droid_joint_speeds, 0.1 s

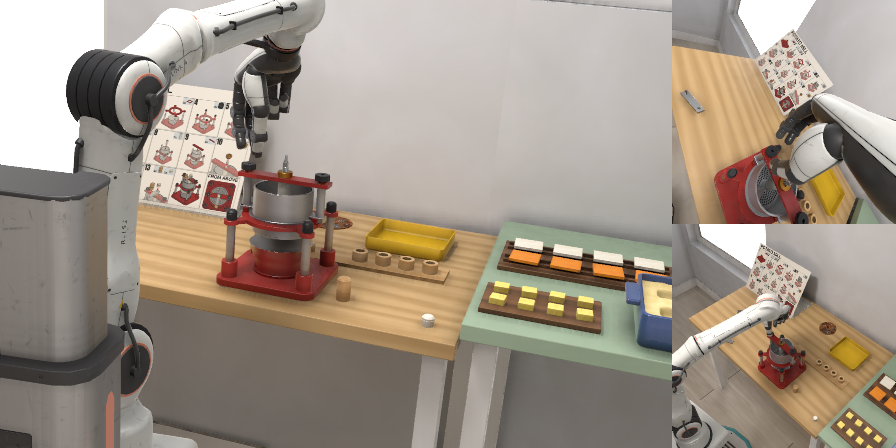R joints 21 -1 81 2 90 -79, 570 -73 254, 0 -1 -100, 87 49 0, 40, tips 21 36 177, 34 97 178, 9 97 178, -14 57 94, -31 56 84. Torso joints 285. Base. Camera -944 -441 596, 95 13 -30, 16 -98 8

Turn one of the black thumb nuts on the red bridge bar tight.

[0.03, -0.02, 0.07, 0.10, -0.05, -0.11, 0.71, 0.000, 0.000, 0.000, 0.000, 0.000, 0.000, 0.000, 0.000, 0.000, 0.000, 0.000, 0.000, 0.000, 0.000, 0.000, 0.000, 0.000, 0.000, 0.00]
